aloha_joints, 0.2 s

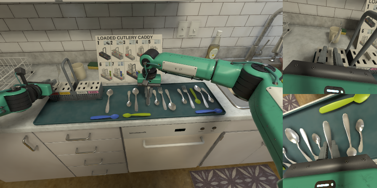R joints 90 22 -93 80 -90 87 -115, 663 -72 977, 0 0 -100, 11 99 0, 12. L joints 96 72 -112 109 4 -34 -91, 709 423 1051, 95 -2 -30, -4 -100 -7, 19. Torso joints 648. Base. Head -3 41. Camera 140 -3 1446, 75 -4 -66, -6 -100 0
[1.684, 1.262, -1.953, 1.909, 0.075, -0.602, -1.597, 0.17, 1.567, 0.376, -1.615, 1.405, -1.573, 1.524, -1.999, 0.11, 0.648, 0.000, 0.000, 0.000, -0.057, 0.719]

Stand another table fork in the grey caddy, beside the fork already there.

[1.695, 1.348, -1.948, 2.062, 0.023, -0.666, -1.661, 0.17, 1.603, 0.329, -1.587, 1.373, -1.532, 1.565, -1.688, 0.06, 0.648, 0.000, 0.000, 0.000, -0.056, 0.719]
